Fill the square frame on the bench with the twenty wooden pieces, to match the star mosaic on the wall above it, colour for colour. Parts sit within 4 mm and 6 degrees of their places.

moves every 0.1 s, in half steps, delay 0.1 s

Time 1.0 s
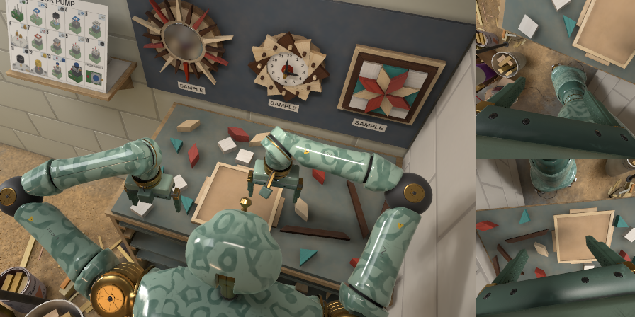C553 R523722380500600499401500517110e589670350 L444724375501600500599499483110e376684357

hold
B501502501
B505507502
B510514505
R497500502 L497502502 B514521507
B518526509
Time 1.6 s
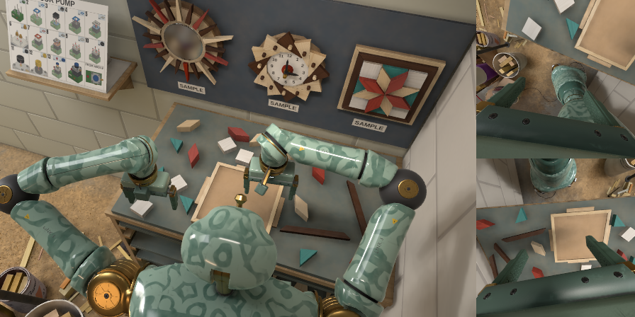C553 R518722385500600500401500515110e584670356 L439723379501600500599499484110e370684360

B521531510
B523534512
B525536513
B525536513
B524534512
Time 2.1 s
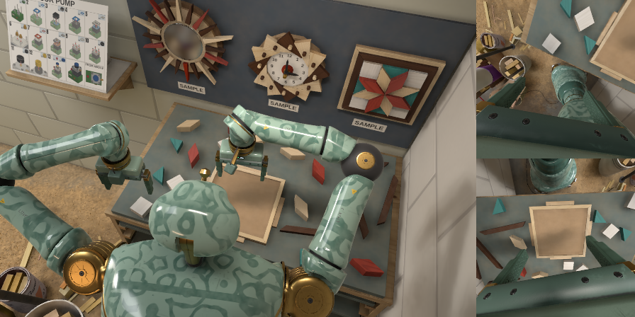C553 R497722401500600499401500511110e565670375 L418724392501600500599499489110e351684370

B522532511
B519528509
B515522507
B511516505
B506509503
